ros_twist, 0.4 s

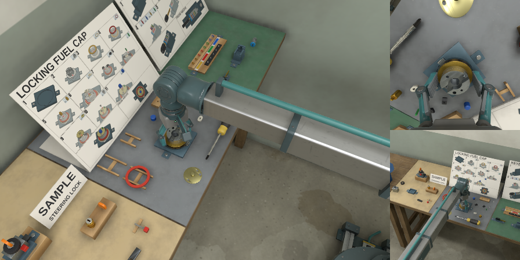R 792 -394 21, -1 1 -100, 90 43 0, 72. Base. Camera 748 157 828, -2 -58 -81, -100 2 1

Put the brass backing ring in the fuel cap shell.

twist: {linear: {x: 0.000, y: 0.000, z: -0.001}, angular: {x: 0.00, y: 0.02, z: 0.00}}
gripper: {position: 0.087}
cmd_vel: {linear: {x: 0.000, y: 0.000}, angular: {z: 0.000}}
